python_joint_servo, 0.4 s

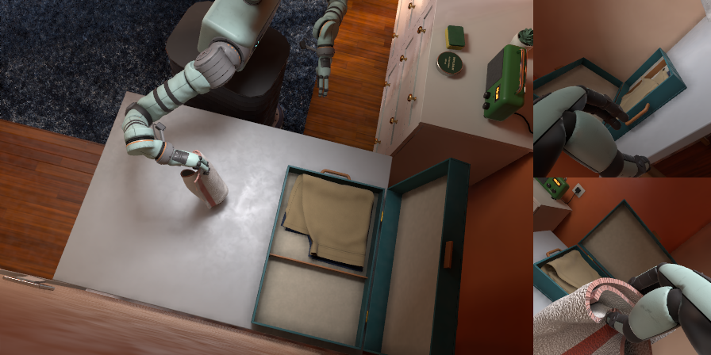R joints -32 39 95 120 149 -111 8, 172 -532 288, 37 7 -93, 91 17 37, 4, tips 14 34 102, 19 50 105, 5 52 105. L joints 43 39 -48 140 47 -66 46, 367 -30 142, 22 -41 -88, -43 77 -47, 45, tips 13 -10 104, 18 -68 105, 3 -68 105. Torso joints 185. Base. Camera 458 -861 1495, -8 31 -95, 90 44 7
right.servo_j([-0.556, 0.675, 1.653, 2.102, 2.600, -1.935, 0.139])
right.gripper.move(0.004)
right.move_thumb(0.014, 0.034, 0.102)
right.move_index(0.019, 0.050, 0.105)
right.move_middle(0.005, 0.052, 0.105)
left.servo_j([0.747, 0.686, -0.833, 2.435, 0.815, -1.156, 0.802])
left.gripper.move(0.045)
left.move_thumb(0.013, -0.010, 0.104)
left.move_index(0.018, -0.068, 0.105)
left.move_middle(0.003, -0.068, 0.105)
torso.move(0.185)
base.move(0.000, 0.000, 0.000)

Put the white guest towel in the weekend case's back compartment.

right.servo_j([-0.611, 0.614, 1.714, 2.089, 2.642, -1.954, 0.116])
right.gripper.move(0.000)
right.move_thumb(0.017, 0.058, 0.089)
right.move_index(0.016, 0.030, 0.096)
right.move_middle(0.004, 0.040, 0.100)
left.move_thumb(0.013, -0.011, 0.104)
left.move_index(0.018, -0.069, 0.106)
left.move_middle(0.003, -0.069, 0.106)
base.move(0.004, -0.003, 0.047)
